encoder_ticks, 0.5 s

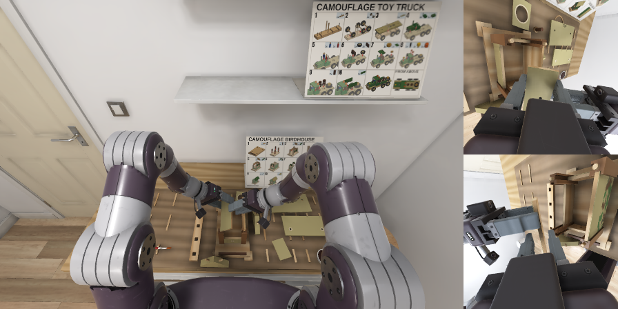R joints -3 12 41 108 82 49 -74, 383 -5 241, 8 75 -66, 11 -66 -74, 30. L joints -1 24 25 111 79 42 -72, 421 35 223, 11 -66 -74, -8 -75 66, 54. Torso joints 786. Base. Camera 25 1 867, 73 1 -69, 2 -100 0
2012,2189,2511,3272,2980,2603,1202,30,2035,2326,2329,3310,2942,2528,1226,54,786,0,0,2048

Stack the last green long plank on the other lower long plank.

1978,2214,2539,3243,3040,2593,1170,0,2035,2326,2329,3310,2942,2529,1226,44,786,0,0,2048
